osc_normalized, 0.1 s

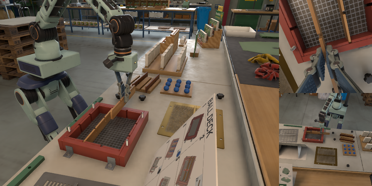R 616 -87 119, 0 0 -100, -98 -20 0, 5. Base. Camera 1030 -649 500, -46 76 -46, 85 52 0

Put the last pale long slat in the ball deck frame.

[0.039, -0.148, -0.003, 0.000, 0.000, 0.000, 1.00, 0.000, 0.000, 0.000]
